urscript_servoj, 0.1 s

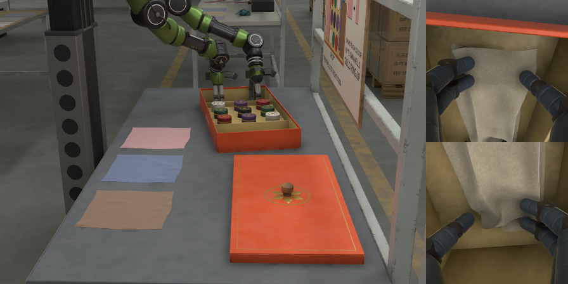R joints -43 20 46 45 -53 95, 404 165 825, 0 0 -100, 24 -97 0, 52, tips 0 -36 146, 12 34 147, -12 34 147. L joints 5 20 46 44 -67 80, 559 197 825, 0 0 -100, 24 -97 0, 52, tips 0 35 145, 12 -34 147, -12 -34 146. Torso joints 820. Base. Camera 672 -2089 1480, -12 93 -34, 99 12 -2
servoj([-0.7493, 0.3545, 0.7941, 0.7834, -0.9243, 1.6630]) # right
rq_move(149) # right
set_thumb([0.000, -0.036, 0.146]) # right
set_index([0.012, 0.034, 0.147]) # right
set_middle([-0.012, 0.034, 0.147]) # right
servoj([0.0932, 0.3500, 0.8053, 0.7609, -1.1640, 1.3972]) # left
rq_move(150) # left
set_thumb([0.000, 0.035, 0.145]) # left
set_index([0.012, -0.034, 0.147]) # left
set_middle([-0.012, -0.034, 0.146]) # left
set_torso([0.820])
set_base([0.000, 0.000, 0.0000])

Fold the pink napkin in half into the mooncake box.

servoj([-0.7472, 0.3521, 0.7979, 0.7828, -0.9267, 1.6627]) # right
rq_move(141) # right
set_thumb([0.000, -0.039, 0.146]) # right
set_index([0.012, 0.037, 0.147]) # right
set_middle([-0.012, 0.037, 0.147]) # right
rq_move(142) # left
set_thumb([0.000, 0.038, 0.145]) # left
set_index([0.012, -0.037, 0.147]) # left
set_middle([-0.012, -0.037, 0.146]) # left
